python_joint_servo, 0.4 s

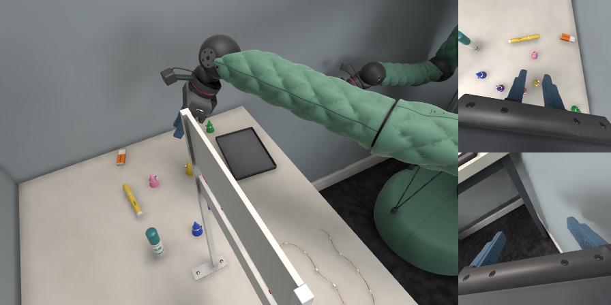R joints 4 16 -40 120 -5 -53 -150, 637 58 740, 78 41 -48, 41 -91 -12, 110. L joints 76 56 -72 80 -123 71 47, 983 566 1001, 51 21 -84, 38 -93 0, 29. Torso joints 666. Camera 689 1092 1506, 22 -67 -71, -97 -26 -5
right.servo_j([0.073, 0.285, -0.704, 2.092, -0.083, -0.926, -2.619])
right.gripper.move(0.110)
left.servo_j([1.332, 0.980, -1.265, 1.391, -2.142, 1.239, 0.824])
left.gripper.move(0.029)
torso.move(0.666)

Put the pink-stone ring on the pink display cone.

right.servo_j([0.072, 0.284, -0.704, 2.092, -0.085, -0.927, -2.618])
left.servo_j([1.334, 0.985, -1.262, 1.401, -2.131, 1.246, 0.813])
